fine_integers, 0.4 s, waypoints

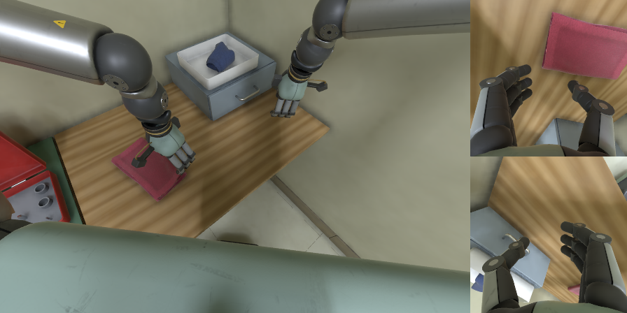R 613 -88 152, 26 12 -96, -96 -7 -27, 52, tips 0 -42 145, 23 28 147, 0 28 147, -23 28 147. L 383 220 122, 4 8 -100, 42 90 9, 60, tips 0 42 146, 23 -36 147, 0 -36 147, -23 -36 147. Base. Camera 124 9 586, 52 6 -85, 11 -99 0
61325,-8769,15155,-21139,19311,-1620,5187,0,-4192,14525,2303,2820,14704,0,2765,14690,-2303,2803,14706,38271,22014,12186,6719,30453,1306,6015,0,4228,14563,2303,-3645,14700,0,-3556,14674,-2303,-3586,14678,0,0,0

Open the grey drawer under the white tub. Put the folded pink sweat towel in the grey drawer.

64647,-6463,14401,-22234,16518,-2060,3431,0,-2830,14528,2303,2333,14654,0,2345,14639,-2303,2316,14656,37262,23153,10609,7240,30239,1661,5410,0,3699,14479,2303,-3507,14700,0,-3433,14674,-2303,-3472,14678,0,-2,-3
